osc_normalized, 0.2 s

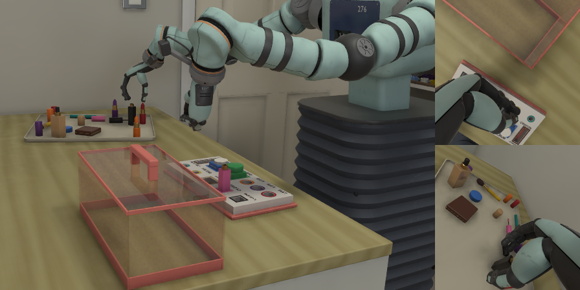R 553 -405 903, 0 0 -100, 63 -78 0, 41, tips 12 12 105, 20 66 105, 6 66 106. L 633 145 966, -9 -87 -48, -4 -48 88, 0, tips 10 -34 103, 18 -39 104, 3 -41 105. Base. Camera 1049 1067 1195, -45 -85 -27, -89 46 4

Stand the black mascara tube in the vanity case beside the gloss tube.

[-0.033, -0.226, -0.007, -0.002, 0.011, -0.095, -0.02, 0.000, 0.000, 0.000, 0.000, 0.000, 0.000, 0.000, 0.000, 0.000, -0.001, -0.003, 0.001, 0.000, 0.000, 0.000, 1.00, 0.000, 0.000, 0.000, 0.000, 0.000, 0.000, 0.000, 0.000, 0.000, 0.000, 0.000, 0.000]
